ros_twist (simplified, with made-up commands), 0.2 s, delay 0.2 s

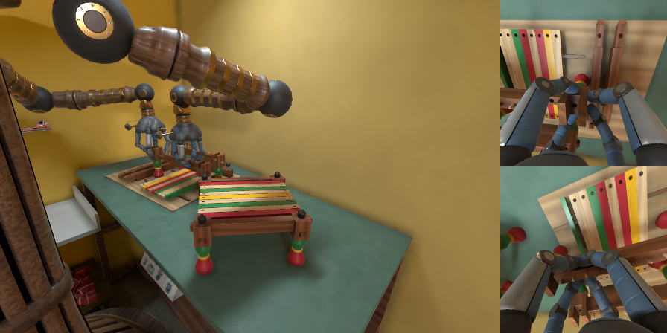R 548 -129 137, 3 -6 -100, 99 15 2, 18, tips 0 -21 176, 12 -15 171, -7 16 173, -19 10 175. L 624 111 128, -4 -9 -100, -49 87 -6, 34, tips 0 21 172, 33 9 176, -5 -32 176, -20 0 173. Base. Camera -312 -667 517, 89 27 -37, 31 -95 3

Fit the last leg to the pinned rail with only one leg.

right_twist: {linear: {x: -0.011, y: -0.034, z: 0.001}, angular: {x: 0.00, y: 0.00, z: 0.00}}
right_gripper: {position: 0.003}
right_thumb: {thumb_x: 0.000, thumb_y: 0.000, thumb_z: 0.000}
right_index: {index_x: 0.000, index_y: 0.000, index_z: 0.000}
right_middle: {middle_x: 0.000, middle_y: 0.000, middle_z: 0.000}
right_ring: {ring_x: 0.007, ring_y: 0.002, ring_z: -0.003}
left_twist: {linear: {x: 0.006, y: 0.017, z: 0.003}, angular: {x: 0.04, y: -0.01, z: 0.03}}
left_gripper: {position: 0.018}
left_thumb: {thumb_x: 0.000, thumb_y: 0.000, thumb_z: 0.000}
left_index: {index_x: 0.000, index_y: 0.000, index_z: 0.000}
left_middle: {middle_x: 0.000, middle_y: 0.000, middle_z: 0.000}
left_ring: {ring_x: 0.005, ring_y: 0.003, ring_z: -0.005}
cmd_vel: {linear: {x: 0.000, y: 0.000}, angular: {z: 0.00}}
